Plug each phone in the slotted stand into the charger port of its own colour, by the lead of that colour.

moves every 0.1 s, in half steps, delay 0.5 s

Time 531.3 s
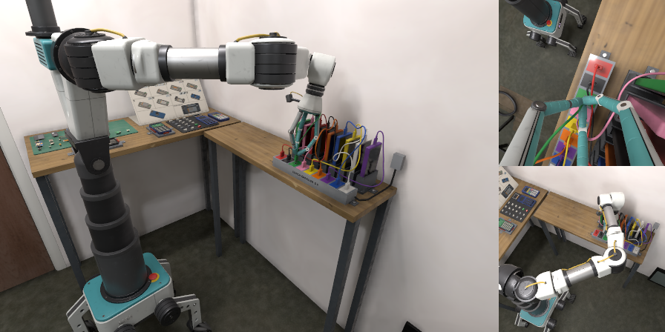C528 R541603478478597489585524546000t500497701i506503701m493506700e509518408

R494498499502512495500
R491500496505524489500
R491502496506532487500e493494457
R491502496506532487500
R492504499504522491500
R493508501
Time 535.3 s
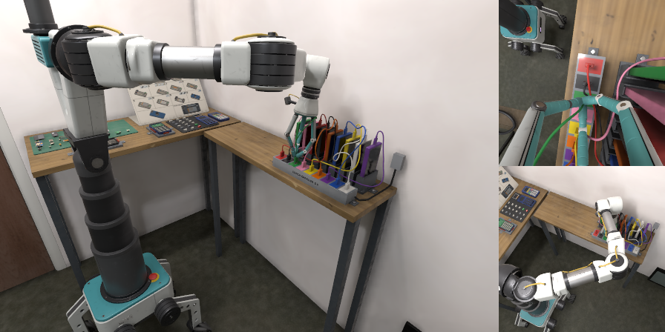C528 R541606478485599496595515529000t500498700i505502700m494506700e508519401

hold
hold
R498512499
R496504500
R496498500
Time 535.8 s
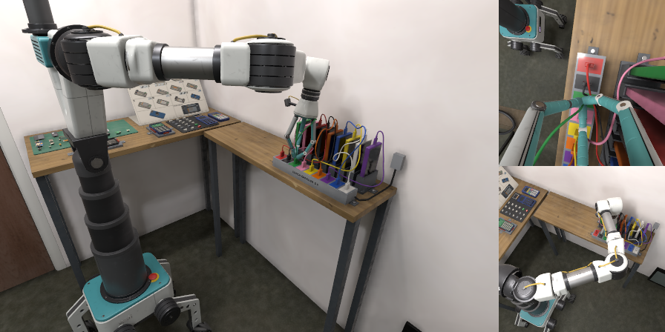C528 R541607478485599496595515528000t500497700i505502700m494506700e508519401

R496494500
hold
R496492500
Rt500518493i479489490m520486491
hold
Rt500521491i476487488m522485489
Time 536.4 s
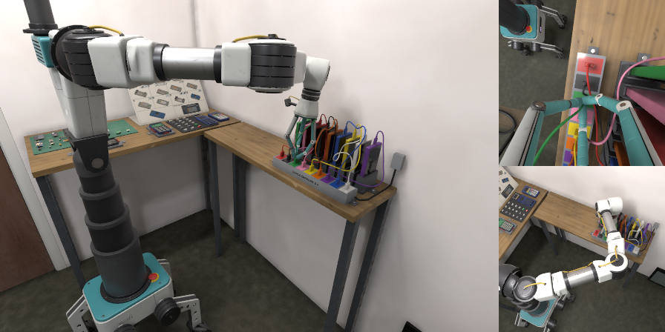C528 R541607478485599496595516528000t500497700i505502700m494506700e508519401

Rt500523490i474486486m525483487
Rt500525489i471484485m527482486
hold
Rt500521490i475486486m524484487
Rt500507495i488494493m512491494
Rt500492498i503503498m497499498
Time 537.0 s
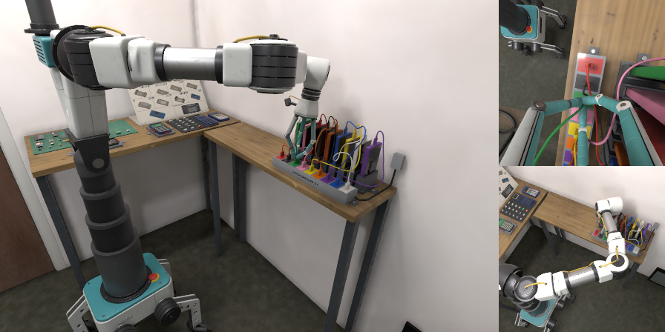C528 R541607478485599496595516529000t500497700i505502700m494506700e508519401

Rt500487500i509506500m492502500
Rt500486500i510507500m491503500
Rt500493501i507504501m492504501
Ri504502500
Rm497502500
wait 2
